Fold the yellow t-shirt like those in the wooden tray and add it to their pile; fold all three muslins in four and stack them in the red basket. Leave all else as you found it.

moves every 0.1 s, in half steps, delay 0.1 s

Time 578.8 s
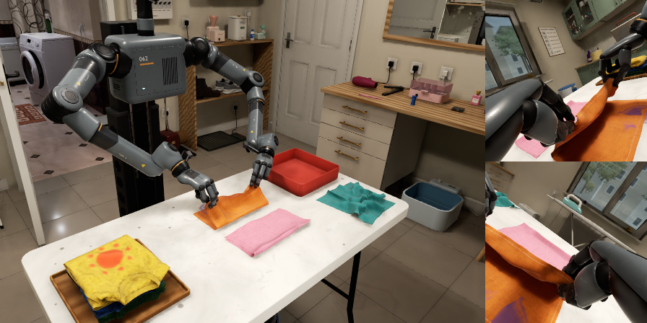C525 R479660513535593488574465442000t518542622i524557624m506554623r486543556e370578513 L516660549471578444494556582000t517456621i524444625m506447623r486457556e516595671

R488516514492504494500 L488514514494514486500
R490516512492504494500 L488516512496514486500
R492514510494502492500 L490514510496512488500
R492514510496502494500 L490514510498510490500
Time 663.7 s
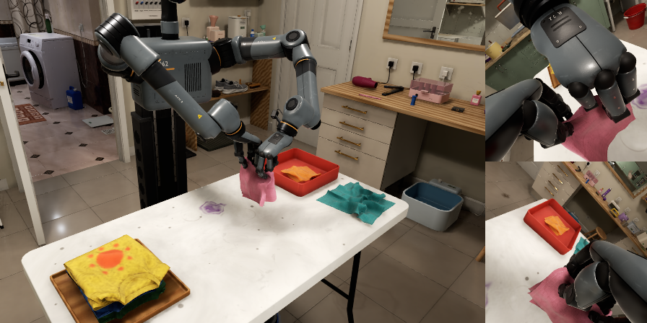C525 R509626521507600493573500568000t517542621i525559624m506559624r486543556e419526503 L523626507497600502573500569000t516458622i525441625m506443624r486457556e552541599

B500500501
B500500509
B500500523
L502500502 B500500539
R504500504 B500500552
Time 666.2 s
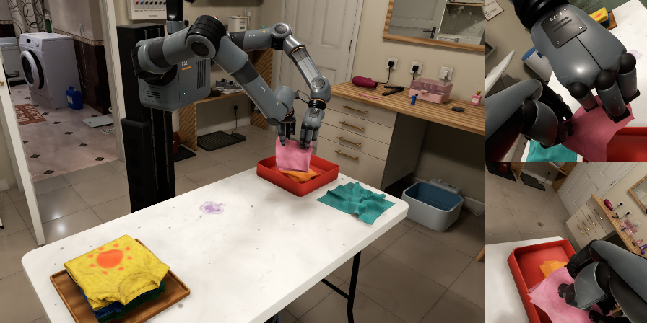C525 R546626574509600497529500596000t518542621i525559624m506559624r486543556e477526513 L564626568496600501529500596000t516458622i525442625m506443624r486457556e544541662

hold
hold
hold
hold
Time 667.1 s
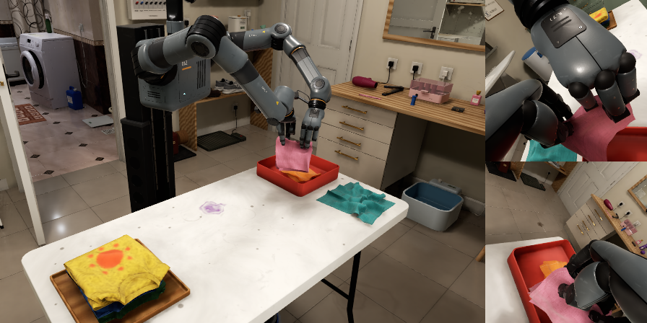C525 R546626574509600497529500596000t518542621i525559624m506559624r486543556e477526513 L565626568496600501529500596000t516458622i525442625m506443624r486457556e544541662

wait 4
R500500504500502500500 L500500502500502500500
R506498522500508500500 L502498516500508500500
R513498544500516500500 L504498530500516500500
R515498556500520500500 L505498538500520500500
R515498556498520500500 L507500540500520500500
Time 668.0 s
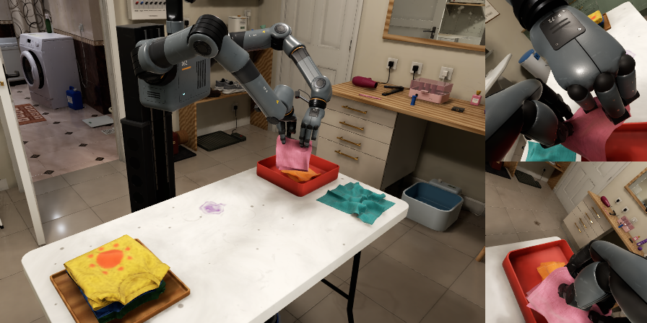C525 R547626578509600497535500594000t518542621i525559624m506559624r486543556e479526516 L565626571497600501535500594000t516458622i525442625m506443624r486457556e544542664

R515498550498520498500 L507498536500520500500
R515500546500520498500 L507498534500520500500
R515498546500518498500 L507500532500520500500
R517498544500518498500 L509500532500520500500
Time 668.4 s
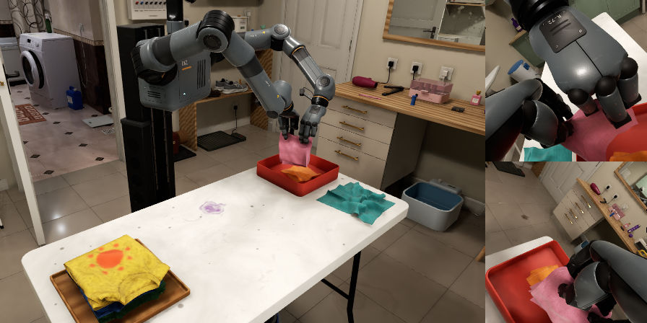C525 R551626590508600495549500587000t518542621i525559624m506559624r486543556e483524525 L567625579497600501548500588000t516458622i525442625m506443624r486457556e543543668

R519498542500520500500 L511500532502520500500
R519500540500520500500 L514500530502520500500
R521500536500520498500 L514500526500520500500
R521500532500520498500 L516498524500520500500
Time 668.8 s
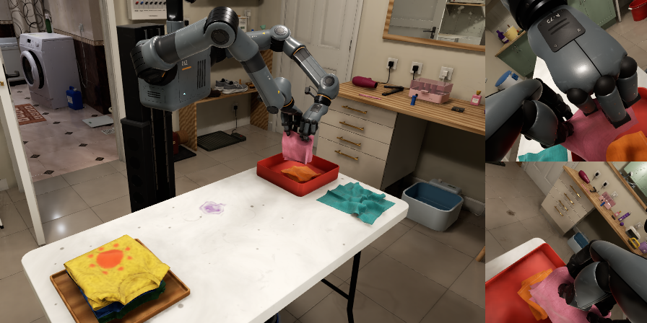C525 R555625599508600494561501579000t517542621i525559624m506559624r486543556e487521535 L569626586497600502561500579000t516458622i524442625m506443624r486457556e543544668

R522498530500520498500 L518498524500520500500
R524500528500518498500 L518500524500518500500
R526500528500512498500 L520502522502512500500
R526502526502504498500 L524504522504504498500
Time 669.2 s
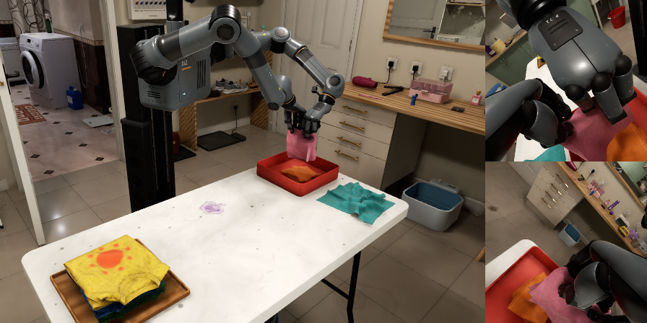C525 R559625606507599493572500570000t517542621i525559624m506559624r486543556e489520545 L573625592498600502572500570000t516458622i524442625m506443624r486457556e544546668

R526504526 L526506524
R526508524502500496500 L528508524502500496500
R526510524502500496500 L526510524504500496500
R522512520504498496500 L524510522
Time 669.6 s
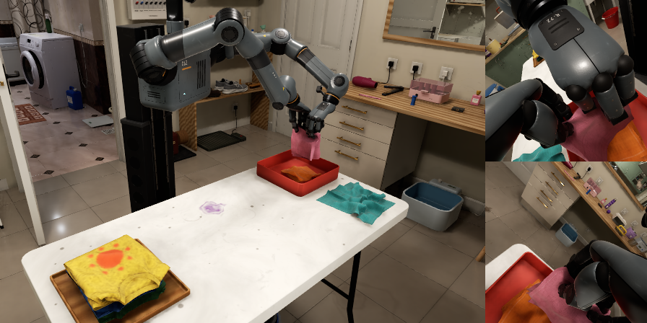C525 R565626611509599494573498568000t517542621i525559624m506559624r486543556e492524551 L578627597499600504573498568000t516458622i524442625m506443624r486457556e544547667

R516512516 L518512516502500498500
R512512510502500496500 L512512510502500496500
R508514506504500496500 L508514506504500496500
R502516504506500494500 L504516504506500494500
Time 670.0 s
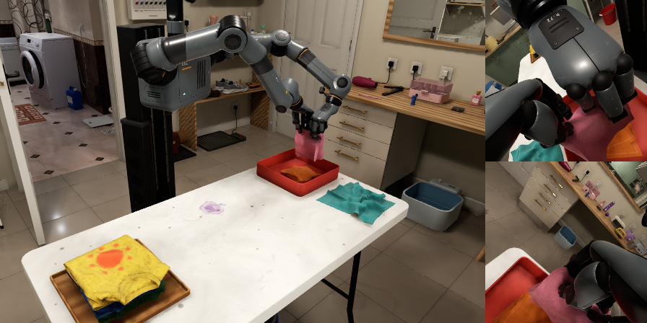C525 R569629615511599495572495569000t517542621i525559624m506559624r486543556e494529553 L583629601501600506573495568000t516458622i524442625m506443624r486457556e544549667

R502520502506500494500 L500520502506500494500
R500522502506498494500 L500520500506502494500
R500522502506498494500 L500522500506502494500
R500522500506500494500 L500522500504500494500
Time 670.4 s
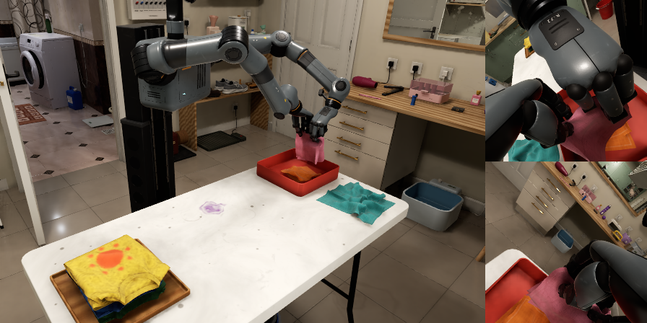C525 R570633616514599500572490569000t517542621i525559624m506559624r486543556e496537547 L583633602505599510573490568000t516458622i524442625m506443624r486457556e544549666

R498522500506500494500 L498522500504500494500
R496522500506498492500 L496522498506500494500
R496522498506498492500 L496522496508500492500
R494522496506498494500 L496520496506500492500e502494486
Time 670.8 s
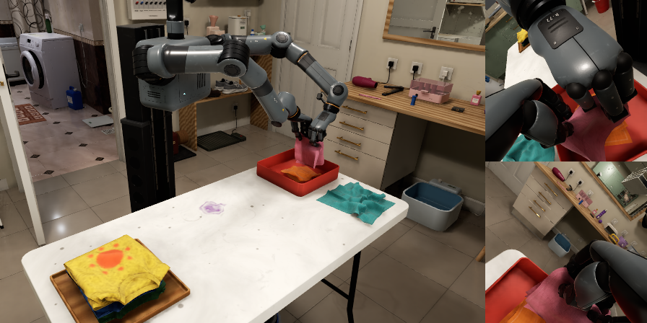C525 R570638616519598504571483569000t517542621i525559624m506559624r486543556e496547539 L583638602509599514572484567000t516458622i524442625m506443624r486457556e545550665

R494520496506500494500 L496520496506500492500
R494520498508500492500 L496520496506500494500
R494522496508498492500 L494520494506500494500
R494522494506498494500 L494520494506500492500
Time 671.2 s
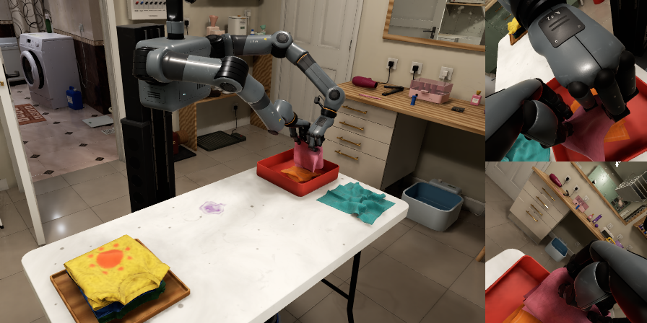C525 R569643615524597509569477568000t517542621i525559624m506559624r486543556e494558533 L583643601515597519571477566000t516458622i524442625m506443624r486457556e545550662

R492520496506498494500 L492518494506502492500
R492518494506500492500 L492518494506502492500
R490518494506500492500 L492518492506500494500
R490518492508498494500 L490518490506500494500
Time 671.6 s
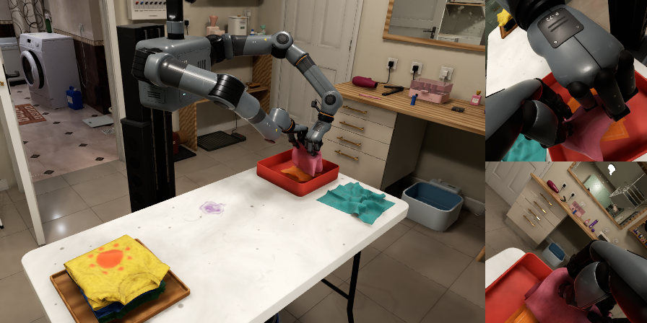C525 R568647614529595513567470568000t517542621i525559624m506559624r486543556e491569527 L581647600520595523570470564000t516458622i524442625m506443624r486457556e545550659

R490518492508498494500 L490518490506500492500
R490516492506500494500 L490516490506500492500
R492510494504500496500
L498502500
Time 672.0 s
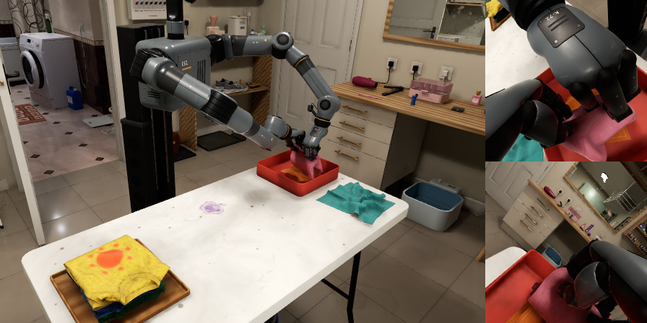C525 R566651612533593518566464566000t517542621i525559624m506559624r486543556e485580522 L580651598525593528569463563000t516458622i524442625m506443624r486457556e545550656

hold
hold
hold
hold
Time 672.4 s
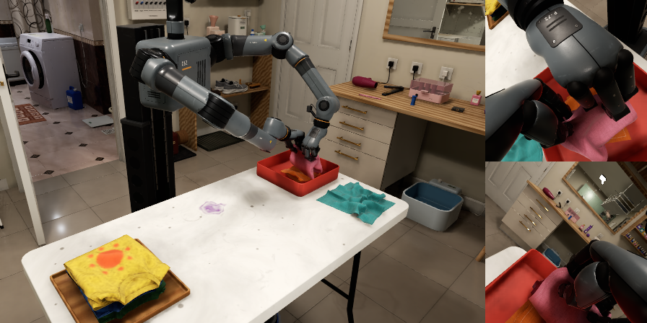C525 R566651612534592519565463566000t517542621i525559624m506559624r486543556e484582522 L579651598525593528568463563000t516458622i524442625m506443624r486457556e545549656

R500482502498500500500 L500482500498500502500
R502466502496500504500e524440504 L502464500496500504500
R502460502494502506500e528424506 L502458502496500506500
R502462504494502506500e524428510 L502462504496500506500
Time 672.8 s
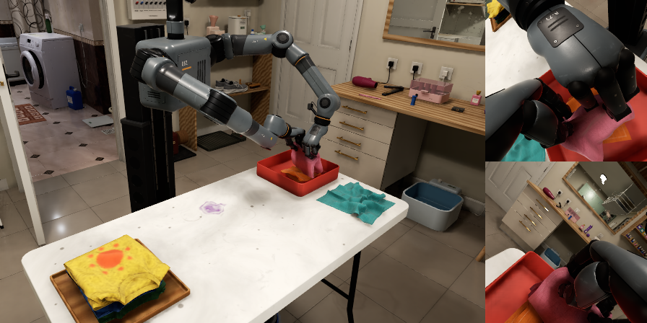C525 R566648612533593517566464567000t517542621i525559624m506559624r486543556e486576522 L579648598524593526569464563000t516458622i524442625m506443624r486457556e545548657

R504462502496500506500i499492497e520432512 L504462504496500506500
R506462502496500504500 L506464502496500506500
R504468504494500504500 L506468504496500506500
R506470506494502506500 L506468506496500504500
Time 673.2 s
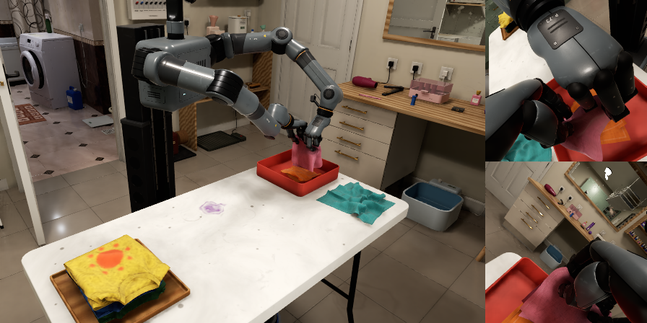C525 R567640613529595514567469567000t517542621i525559624m506559624r486543556e490562524 L580640598520595523570470564000t516458622i524442625m506443624r486457556e544545660

R508468508 L508468508496500502500
R510468510498500502500 L510470510498500502500
R514468512498500502500 L514470512498500502500
R518470514498500502500 L516470514
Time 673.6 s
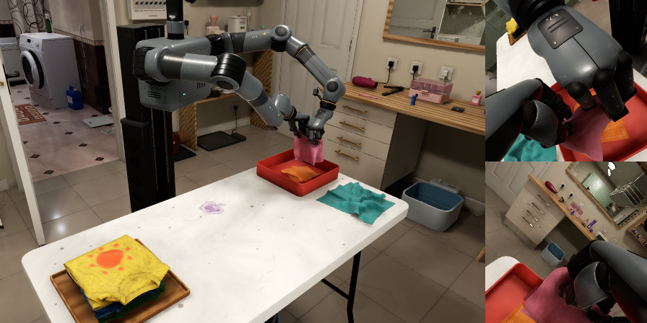C525 R568633615527596511568473568000t517542621i525559624m506559624r486543556e493552529 L582633600518596521571473565000t516458622i524442625m506443624r486457556e544543663

R518474518498500502500 L520472518498498502500
R520476520 L522476520
R522482520498500502500 L522484520500500502500
R522488520 L522490520500500502500
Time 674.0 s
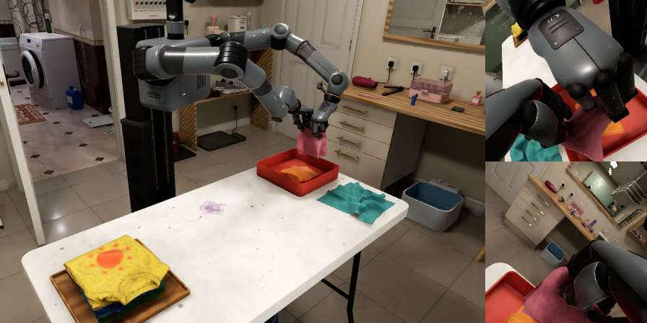C525 R572627618525596510569475568000t517542621i525559624m506559624r486543556e494545535 L586627604516597519571475566000t516458622i524442625m506443624r486457556e543541666

R524494522 L522496522
R526498524502500496500 L526498524502500498500
R528500526 L530500526
R530502528502500496500 L532502528502500496500
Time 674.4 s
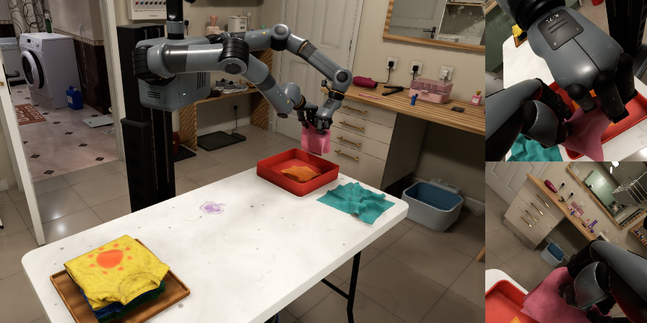C525 R578626623525596510569475568000t517542621i525559624m506559624r486543556e496545542 L591626609516597520571475566000t516458622i524442625m506443624r486457556e543543666

R532502530502500496500 L532502530504500496500
R532502530504500496500 L530504530
R528502528 L528504526502500498500
R524504522502500496500 L526504522502502496500
